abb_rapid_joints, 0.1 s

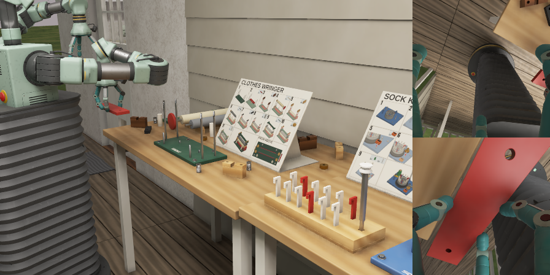R joints 82 32 -71 136 -133 133 69, 326 -114 172, 0 -1 -100, -97 25 -1, 60, tips 0 -48 147, 29 18 145, -27 18 145. L joints 125 39 -99 99 -103 122 -32, 444 207 359, 1 -1 -100, 64 -77 1, 142, tips 0 82 147, 71 -41 147, -71 -41 147. Torso joints 324. Base. Camera -781 -1640 566, 72 64 -28, 66 -75 -3
T_ROB_R: MoveAbsJ [81.7,32.2,-71.0,136.1,-133.4,133.2,68.9], vmax, fine, tool0;
T_ROB_R: g_MoveTo 60.5;
T_ROB_R: Set_thumb [0.0,-48.1,146.6];
T_ROB_R: Set_index [28.7,18.4,145.4];
T_ROB_R: Set_middle [-27.1,18.1,145.1];
T_ROB_L: MoveAbsJ [125.2,39.1,-99.1,99.4,-103.3,122.2,-31.8], vmax, fine, tool0;
T_ROB_L: g_MoveTo 142.1;
T_ROB_L: Set_thumb [0.0,82.0,146.6];
T_ROB_L: Set_index [71.1,-41.1,146.5];
T_ROB_L: Set_middle [-71.1,-41.0,146.5];
Set_torso [323.8];
Set_base [0.0,0.0,0.0];

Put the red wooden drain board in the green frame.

T_ROB_R: MoveAbsJ [81.7,32.3,-70.9,136.0,-133.3,133.2,68.8], vmax, fine, tool0;
T_ROB_R: g_MoveTo 45.1;
T_ROB_R: Set_thumb [0.0,-28.1,143.1];
T_ROB_R: Set_index [30.5,7.3,144.2];
T_ROB_R: Set_middle [-27.5,5.5,143.2];
T_ROB_L: MoveAbsJ [125.1,38.9,-99.1,99.3,-103.3,122.3,-31.8], vmax, fine, tool0;
Set_base [36.3,-28.4,-0.9];
